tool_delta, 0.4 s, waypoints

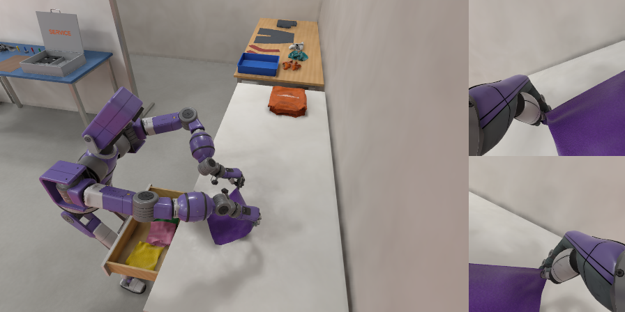R 106 1037 754, 21 95 23, 98 -20 -9, 0, tips 15 43 124, 22 49 125, 7 49 126, -13 47 122. L 41 1038 952, 27 96 0, -91 25 -34, 0, tips 4 -53 120, 20 -41 122, 9 -58 129, -12 -47 122. Base. Camera 1956, 1 66 75, 100 -2 0

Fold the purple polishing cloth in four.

R503508504493502504500t505535480i497477488m498488494r500501500 L499488504505501500500t515475486i498514491m496520489r500500500 B500500500
